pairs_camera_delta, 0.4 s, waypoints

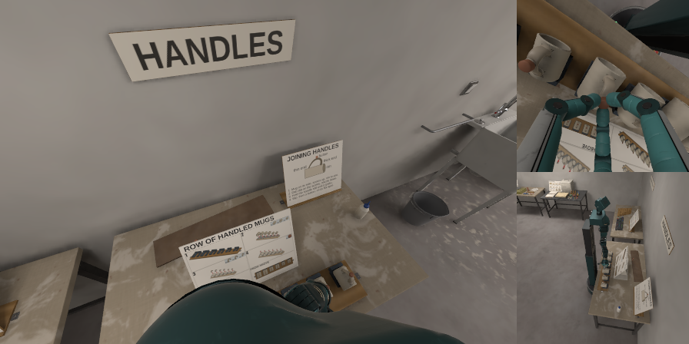R 152 442 613, -4 67 74, -92 26 -29, 10, tips 0 -12 152, 12 7 152, -12 7 152. Base. Head -22 48. Camera 892, 0 -67 -74

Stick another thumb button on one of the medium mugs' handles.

position x=+0 y=+0 z=+0 rotation rx=-0.1 ry=-0.1 rz=+0.1 grip=+6 thumb thumb_x=+0 thumb_y=-4 thumb_z=+0 index index_x=+3 index_y=+2 index_z=+0 middle middle_x=-3 middle_y=+2 middle_z=+0 | base forward=+0 left=+0 turn_left=+0.0
